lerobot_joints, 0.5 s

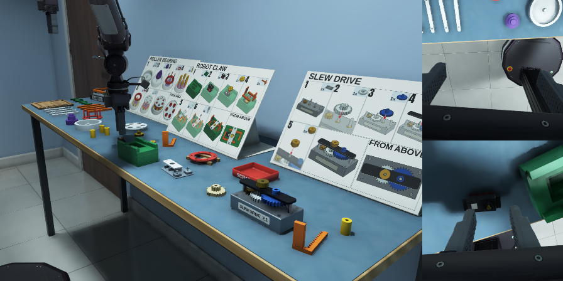R joints 93 33 -124 99 -58 -3 -17, 445 -158 74, 0 -1 -100, -14 -99 1, 40. L joints 9 128 2 125 -75 37 128, 348 376 383, 0 0 -100, 0 -100 0, 110. Torso joints 810. Base. Camera 115 -1288 375, 49 82 -29, 86 -51 0
{"right_j1.pos": 92.6, "right_j2.pos": 32.5, "right_j3.pos": -123.6, "right_j4.pos": 99.1, "right_j5.pos": -58.0, "right_j6.pos": -2.8, "right_j7.pos": -16.8, "right_grip.pos": 36, "left_j1.pos": 8.8, "left_j2.pos": 128.2, "left_j3.pos": 2.2, "left_j4.pos": 124.9, "left_j5.pos": -75.4, "left_j6.pos": 37.3, "left_j7.pos": 127.6, "left_grip.pos": 100, "t1.pos": 810.2, "forward.pos": 0.0, "left.pos": 0.0, "turn_left.pos": 0.0}

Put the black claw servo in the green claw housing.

{"right_j1.pos": 89.1, "right_j2.pos": 30.7, "right_j3.pos": -124.2, "right_j4.pos": 95.6, "right_j5.pos": -55.4, "right_j6.pos": -4.1, "right_j7.pos": -18.1, "right_grip.pos": 22, "left_j1.pos": 8.9, "left_j2.pos": 128.2, "left_j3.pos": 2.2, "left_j4.pos": 125.0, "left_j5.pos": -75.4, "left_j6.pos": 37.3, "left_j7.pos": 127.6, "left_grip.pos": 100, "t1.pos": 810.2, "forward.pos": 0.0, "left.pos": 0.0, "turn_left.pos": 0.0}
